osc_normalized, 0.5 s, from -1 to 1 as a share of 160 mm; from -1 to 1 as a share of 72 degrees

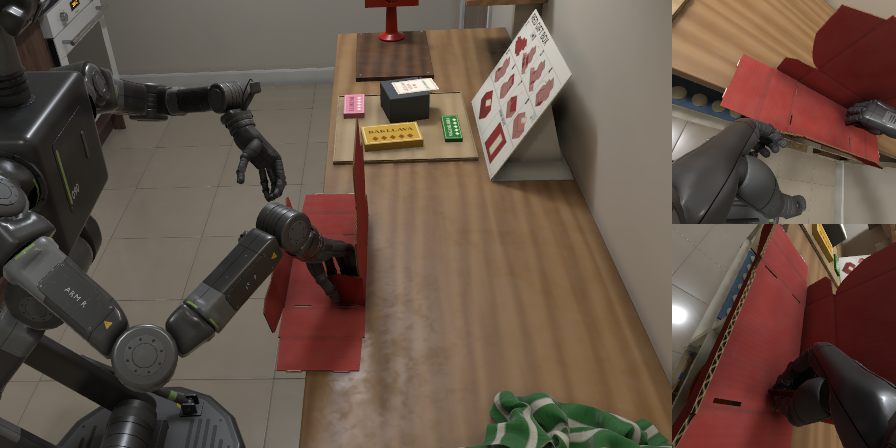R 535 -91 879, 26 -22 -94, 40 91 -10, 0, tips 14 36 124, 22 48 124, 4 48 123, -12 48 120, -27 48 109. L 371 167 963, -13 -90 -42, -79 -16 59, 68, tips 15 -5 125, 21 -88 126, 4 -89 125, -13 -88 121, -28 -90 109. Base. Camera 581 -1081 1746, -3 81 -58, 100 0 -5

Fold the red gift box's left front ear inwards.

[0.001, 0.000, 0.003, 0.000, 0.000, 0.000, 1.00, 0.000, 0.000, 0.000, 0.000, 0.000, 0.000, 0.000, 0.000, 0.000, 0.000, 0.000, 0.000, 0.000, 0.000, 0.000, 0.281, 0.005, -0.160, 0.056, 0.006, -0.096, -0.43, 0.000, 0.000, 0.000, 0.000, 0.000, 0.000, 0.000, 0.000, 0.000, 0.000, 0.000, 0.000, 0.000, 0.000, 0.000, 0.000, 0.000, 0.000]
